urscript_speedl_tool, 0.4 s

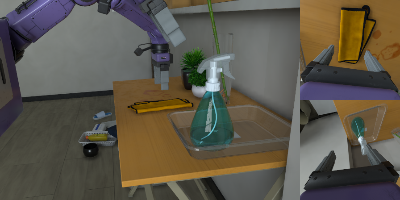R 48 45 592, 53 85 5, -8 0 100, 94. L 33 257 1023, 0 100 0, -21 0 98, 94. Camera 353, -1 30 95, 100 4 0

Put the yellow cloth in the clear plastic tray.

speedl(in_tool([0.000, 0.000, 0.000, 0.00, 0.00, 0.00]), a=5) # right
rq_move(0) # right
speedl(in_tool([0.000, 0.000, 0.113, 0.00, 0.00, 0.00]), a=5) # left
rq_move(0) # left
